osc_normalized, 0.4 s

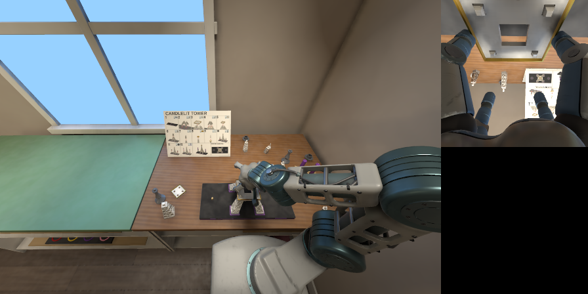R 414 37 165, 56 1 -83, 57 72 39, 132, tips 0 -85 159, 82 0 160, 0 66 163, -66 0 163. Base. Head 0 45. Camera 21 163 753, 71 0 -71, 0 -100 0

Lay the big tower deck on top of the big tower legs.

[0.003, 0.001, -0.032, 0.000, 0.000, 0.000, -0.46, 0.000, 0.000, 0.000, 0.000, 0.000, 0.000, 0.000, 0.000, 0.000, 0.000, 0.000, 0.000, 0.000, 0.000, 0.000, 0.000, 0.000]
